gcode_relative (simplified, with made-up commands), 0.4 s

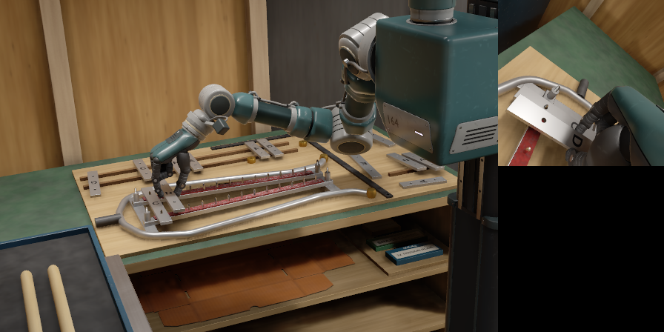R 401 -447 62, 12 -1 -99, 99 -6 12, 10, tips 15 29 124, 15 63 126, 6 45 63, -10 43 56, -22 41 51. Base. Camera 783 994 692, -34 -86 -37, -92 39 -5

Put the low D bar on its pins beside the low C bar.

G91 G1 X0.7 Y-0.1 Z-2.9 A0.1 B-0.4 C0.5 S0.0
